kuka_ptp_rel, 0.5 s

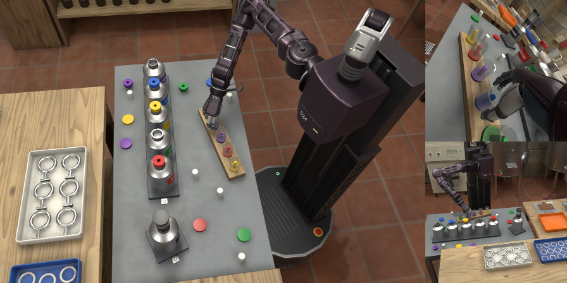R joints 79 97 -129 122 66 -12 -9, 282 -312 75, -1 0 -100, 78 63 -1, 55, tips 13 4 105, 20 72 105, 5 71 105, -8 34 56, -18 33 50. Torso joints 701. Base. Camera 715 400 1250, -27 -45 -85, -88 47 4

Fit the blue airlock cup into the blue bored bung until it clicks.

PTP_REL {A1 -0.36, A2 -0.24, A3 0.00, A4 -0.21, A5 -0.64, A6 0.35, A7 0.64}
GRIP(43.1)
SET_thumb({thumb_x 0.0, thumb_y 1.3, thumb_z 0.0})
SET_index({index_x 0.0, index_y -7.1, index_z 0.0})
SET_middle({middle_x 0.0, middle_y -7.2, middle_z 0.1})
